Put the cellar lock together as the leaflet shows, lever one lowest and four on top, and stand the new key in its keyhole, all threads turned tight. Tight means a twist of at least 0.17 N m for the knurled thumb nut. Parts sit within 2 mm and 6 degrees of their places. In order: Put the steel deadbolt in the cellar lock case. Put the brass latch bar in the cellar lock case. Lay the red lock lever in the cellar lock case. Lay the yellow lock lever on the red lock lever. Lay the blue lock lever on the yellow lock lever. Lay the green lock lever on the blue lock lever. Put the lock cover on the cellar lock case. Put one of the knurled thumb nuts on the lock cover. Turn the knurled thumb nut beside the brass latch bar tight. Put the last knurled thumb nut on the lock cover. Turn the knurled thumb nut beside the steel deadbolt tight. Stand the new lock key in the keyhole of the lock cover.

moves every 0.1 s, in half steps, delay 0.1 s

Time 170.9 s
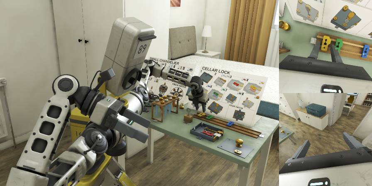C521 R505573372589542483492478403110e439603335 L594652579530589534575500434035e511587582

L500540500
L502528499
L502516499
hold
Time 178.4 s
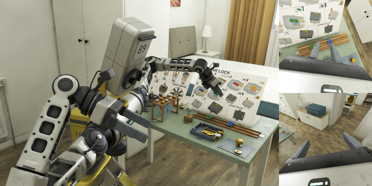C521 R505573372589542483492478403110e438603335 L612619556559577523535501406035e515583579

L531548492501472494500e546478475
L530546488502476496500e543440460
L531548485501476497500e552434447
L534560483501472497500e568438429
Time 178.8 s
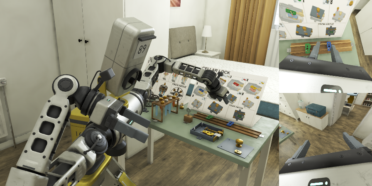C521 R505573372589542483492478403110e438603335 L619630554555575536555500416035e527580574

L540574481502466496500e588458414
L536576482502470496500
L525570486501480497500
L513550494502488499500
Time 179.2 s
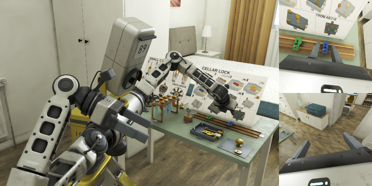C521 R505574372589542483492478403110e439603335 L627645550548573549572500430035e544572557

L505532497502494499500
L502518499
hold
hold
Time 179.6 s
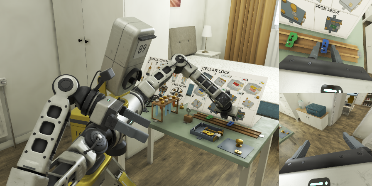C521 R505573372589542483492478403110e439603335 L628652549546572552575500434035e551574552

hold
hold
L500520500
L500540500
L500540500
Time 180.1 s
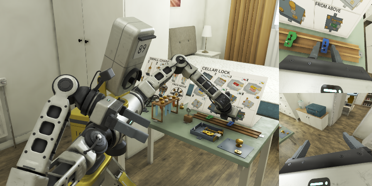C521 R505573372589542483492478403110e439603335 L628655549546572552575500434035e551575552

L499528498
L499514498
hold
hold
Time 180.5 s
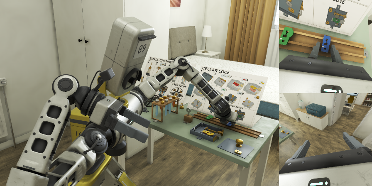C521 R505573372589542483492478403110e439603335 L628660549546572552575500434035e553577551

L500502500498500501480
hold
hold
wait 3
L499482498500502500500
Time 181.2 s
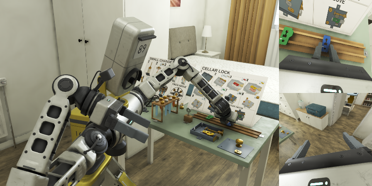C521 R505573372589542483492478403110e439603335 L628660549546572551575500434023e553577551

L495462496500508500500
L481448486500528500500
L466446474500548500500
L460450468500556500500
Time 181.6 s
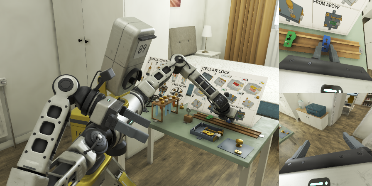C521 R505574371589542483492478403110e439603335 L626653547551573546567500426023e548574556

L458456465500558500500e418500561
L457462463500560500500e416492547
L453466464500562500500e416480533
L449478466500562500500e421470518
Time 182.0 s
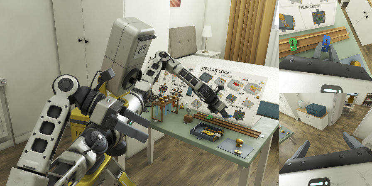C521 R505573372589542483492478403110e439603335 L617643540566572519528500404023e529573570

L448490467500562500500e432460501
L448508472501560502500e449456488
L446524476501558502500e475438461
L455530482501552497500e513414425
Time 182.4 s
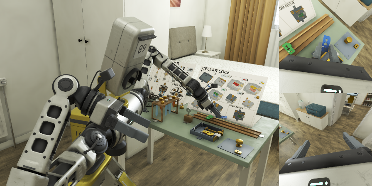C521 R505573372589542483492478403110e439603335 L605641533567573487481500402023e514565571

L460532486501546497500e534434428
L457540482500542500500e533474462
L457544485498538501500e525502491
L467538490498532501500e522514505
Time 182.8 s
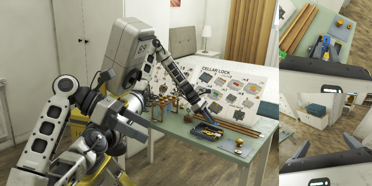C521 R505574372589542483492478403110e439603335 L595648529559572464447501415023e518553559

L480530494499522503500
L488522496500510500500
L494512499
L500502500500500500500
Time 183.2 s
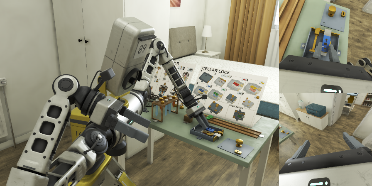C521 R505573372589542483492478403110e439603335 L590655527552572454434500425023e521556561

hold
L500500500
hold
L500500500
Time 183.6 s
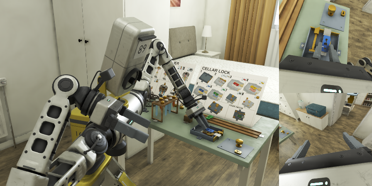C521 R505573372589542483492478403110e439603335 L590656527552572454433500425023e521557561

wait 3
L500502500
L502504499
L502506499500498500500
L502508499
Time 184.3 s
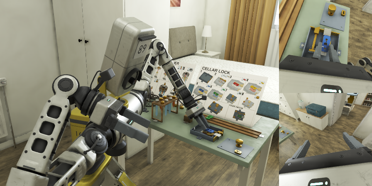C521 R505573372589542483492478403110e439603335 L590656527552572454434500425023e521557562

L499508498
L500510500
L500510500
L500510500
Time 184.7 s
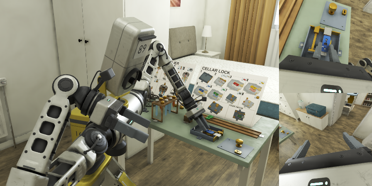C521 R505573372589542483492478403110e439603335 L590658527552572455434500425023e521559564

L500508500
hold
L500500500
hold
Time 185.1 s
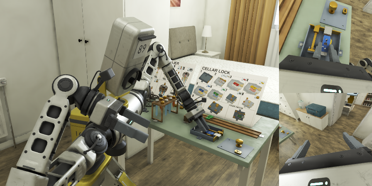C521 R505573372589542483492478403110e439603335 L590659527552572454434500425023e521561565

hold
hold
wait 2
L500500500500500500510
L500500500500500500508
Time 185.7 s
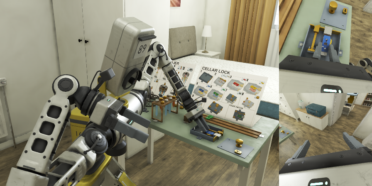C521 R505573372589542483492478403110e439603335 L590659527552572455434500425023e522561565

hold
hold
hold
L503484501500498500500
L506466501499496498504
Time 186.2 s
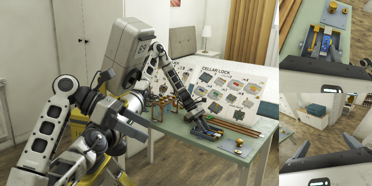C521 R505573372589542483492478403110e439603335 L590659527552572455434500425031e522561565

L518466510498482497500
L537476524498464497500
L542486528498456497500
L539492523498458497500e449610586
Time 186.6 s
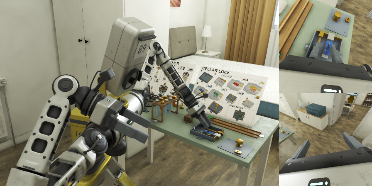C521 R505573372589542483492478403110e439603335 L595653530560571462446500416035e517559566

L536494519498462497500
L540492524499460496500
L545492533498450494500
L547492543500440493500
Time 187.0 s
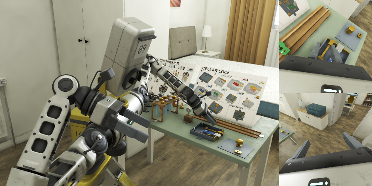C521 R505573372589542483492478403110e439603335 L603651535570569481475500403035e510580580

L538490551501436494500
L524490559501436494500
L509490568502436496500
L494492575502438499500
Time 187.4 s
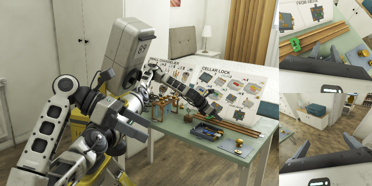C521 R505573372589542483492478403110e439603335 L611649546574565516521500402035e517594582

L477494579500442500500
L469498577500446500500
L471506566501454502500
L478516550501466502500
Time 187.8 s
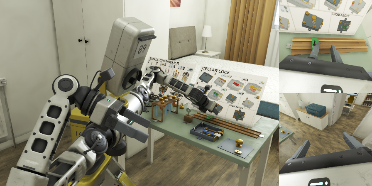C521 R505573372589542483492478403110e439603335 L607647563560565547562499421035e519597581

L487520528501480502500
L493520512
L498512504500498500500
hold
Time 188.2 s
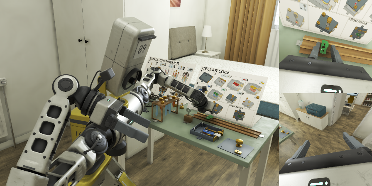C521 R505573372589542483492478403110e439603335 L604651570551565556574500433035e520598581

hold
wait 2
L501520497
L501540497
L500540500
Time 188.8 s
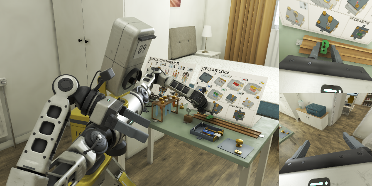C521 R505573372589542483492478403110e439603335 L604653570551565556574500433035e521599581

L500528500
L500514500
hold
hold
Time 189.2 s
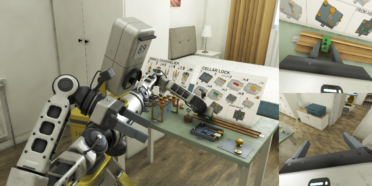C521 R505573372589542483492478403110e439603335 L604659570551565557574500433035e522601581

L500502500498500501480
hold
hold
hold
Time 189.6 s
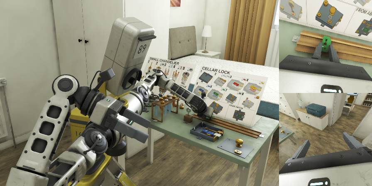C521 R505573372589542483492478403110e439603335 L604659570551565556574500433023e522601581

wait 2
L501482497500504500500
L503458491500510500500
L513432468500528500500
L519418445500546500500
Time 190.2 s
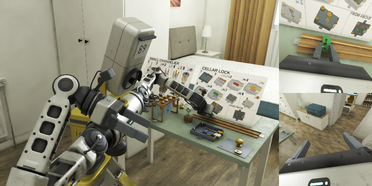C521 R505573372589542483492478403110e439603335 L605653568554566553570500429023e521599581

L519418433500558500500
L515426428500564500500
L505446430500564500500
L492470433499564498500
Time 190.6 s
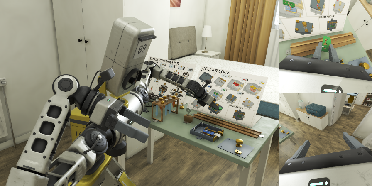C521 R505573372589542483492478403110e438603335 L608636553571565525532500405023e513590582

L481496438499566498500
L470514443500566500500
L463526450498560501500
L460534457498552501500
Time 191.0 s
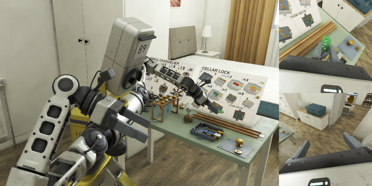C521 R505573372589542483492478403110e438603335 L603636539575565488483500401023e503581581

L463536465500546500500
L468534473500540500500e494502502
L473532477500536500500e487546520
L474534474500534500500e488566525
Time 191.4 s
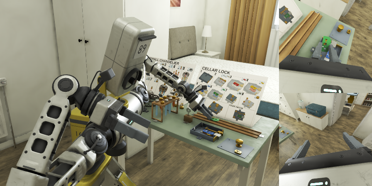C521 R505573371589542483492478403110e439603335 L596644532567565464452500412023e500576579

L474542474500532500500
L476548478500528500500
L487542487502516499500
L495528496502506499500
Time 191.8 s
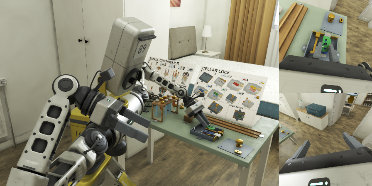C521 R505573372589542483492478403110e439603335 L590653527557565450434499425023e498589583

L497514499501502502500
hold
hold
hold
hold
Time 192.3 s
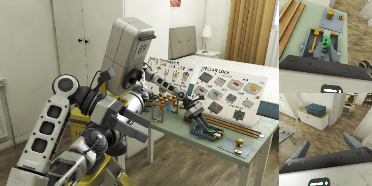C521 R505573372589542483492478403110e439603335 L590655527556565449433500425023e500590584

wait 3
L498502501499502498500
L497506499
L500506500
L500508500
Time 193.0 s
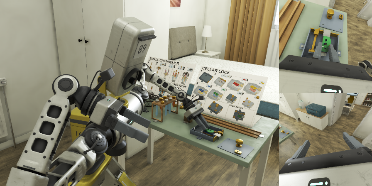C521 R505573372589542483492478403110e439603335 L590656527556565449433500426023e499591584

L500508500
L500508500
L500508500
hold
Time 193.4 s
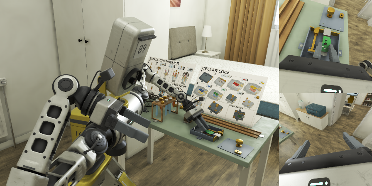C521 R505573372589542483492478403110e439603335 L590658527557565449433500426023e500592584

L500504500
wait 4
L500500500500500500500
hold
hold
hold
L500500500500500500510
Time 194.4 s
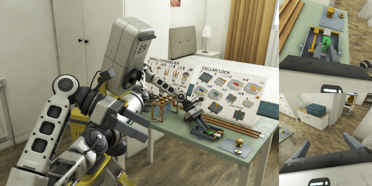C521 R505573372589542483492478403110e439603335 L590658527557564448433500426023e500592584

L500500500500500500508
hold
hold
L500494500
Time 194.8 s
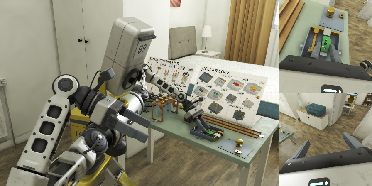C521 R505573372589542483492478403110e439603335 L590658527557564448433500426031e500592584

L500476500
L506454494501496502525
L515430479501486502500
L522418464501480502500
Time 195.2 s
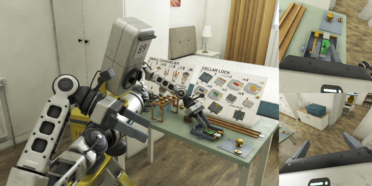C521 R505573372589542483492478403110e439603335 L591651526558565450435500424044e499589583

L528416458501478502500e526446481
L533422452500478500500
L545438444500482500500
L556454440498490501500
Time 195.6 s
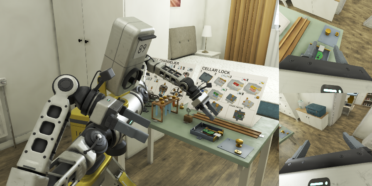C521 R505573372589542483492478403110e439603335 L597633516564566461448501415056e505578580

L554478451
L542504466499504498500
L536516474499510498500
L534520478500510500500
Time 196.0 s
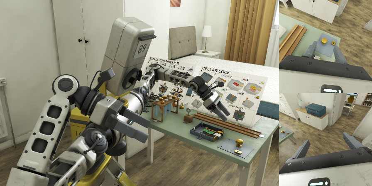C521 R505573372589542483492478403110e439603335 L608631507564566461448500415056e522593580

L534524478500510500500
L544538472500516500500
L554554462500522500500
L548560464500522500500
